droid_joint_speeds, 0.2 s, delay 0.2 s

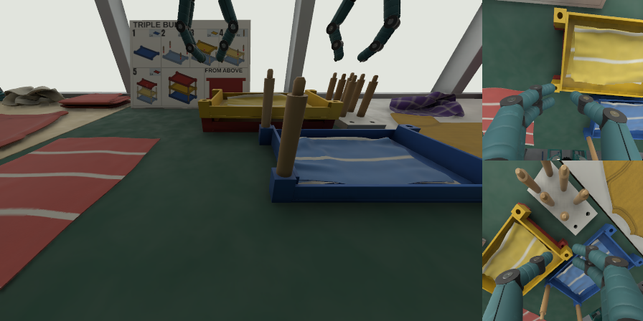R joints 109 63 -66 80 -84 99 -2, 585 -227 161, 0 1 -100, -70 -71 -1, 29, tips 0 -24 145, 12 23 146, -12 23 147. L joints 121 43 -78 72 -79 94 -34, 582 64 159, 0 0 -100, 0 -100 0, 22, tips 0 20 145, 12 -19 146, -12 -19 146. Torso joints 399. Base. Head 0 32. Camera 187 0 147, 85 0 -53, 0 -100 0

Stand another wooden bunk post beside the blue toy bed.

[-0.08, 0.03, -0.02, -0.49, -0.09, -0.05, -0.55, 0.77, 0.000, 0.000, 0.000, 0.000, 0.000, 0.000, 0.000, 0.000, 0.000, 0.00, 0.00, 0.00, 0.00, 0.00, 0.00, 0.00, 0.83, 0.000, 0.000, 0.000, 0.000, 0.000, 0.000, 0.000, 0.000, 0.000, 0.000, 0.000, 0.000, 0.00, 0.00, 0.00]
